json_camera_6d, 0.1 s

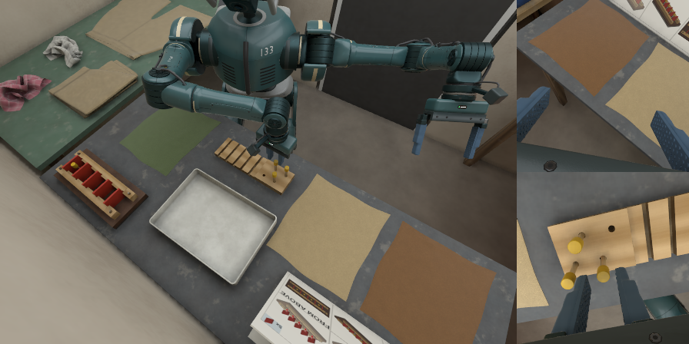R 55 -43 801, 5 49 87, -82 -48 31, 28. L 448 -50 613, -5 95 32, -99 -8 9, 110. Base. Camera 1576, -4 -49 -87
{"right": {"position": [0.055, -0.043, 0.801], "rotation": [-0.571, 0.731, -0.374, -0.819, -0.480, 0.313], "gripper": 0.028}, "left": {"position": [0.448, -0.050, 0.613], "rotation": [-0.115, 0.310, -0.944, -0.992, -0.081, 0.094], "gripper": 0.110}, "base": [0.000, 0.000, 0.000]}

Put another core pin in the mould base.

{"right": {"position": [0.055, -0.042, 0.803], "rotation": [-0.571, 0.731, -0.374, -0.819, -0.480, 0.314], "gripper": 0.028}, "left": {"position": [0.448, -0.050, 0.613], "rotation": [-0.115, 0.310, -0.944, -0.992, -0.081, 0.094], "gripper": 0.110}, "base": [0.000, 0.000, 0.000]}
